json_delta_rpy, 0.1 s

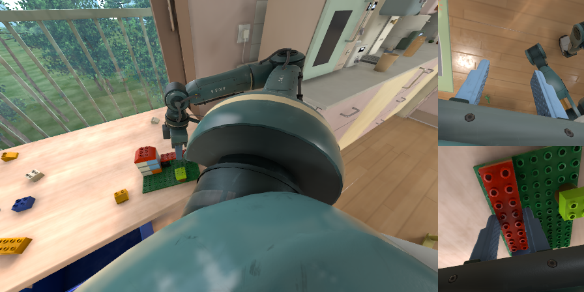R 309 -366 52, 13 11 -99, -59 81 1, 30. L 392 186 221, 0 0 -100, -66 -75 -1, 54. Base. Head -71 45. Camera 56 -77 439, 23 -67 -71, -95 -32 0

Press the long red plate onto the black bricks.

{"right": {"position": {"x": 0.1, "y": 0.0, "z": -0.5}, "grip": 0.01}}
